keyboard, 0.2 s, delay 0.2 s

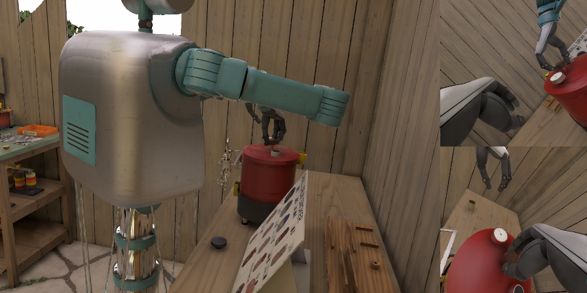R 194 300 1177, 0 100 1, 75 -1 66, 25, tips 14 27 124, 22 66 125, 4 68 125. L 186 267 1392, 43 87 -25, -75 50 43, 21, tips 15 -29 125, 21 -64 125, 4 -65 125. Base. Camera 1401, 2 27 96, 100 -6 0

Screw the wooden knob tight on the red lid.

R> f1 q19 z4 thumb 1 -3 0 index 0 4 0 middle 0 2 -1
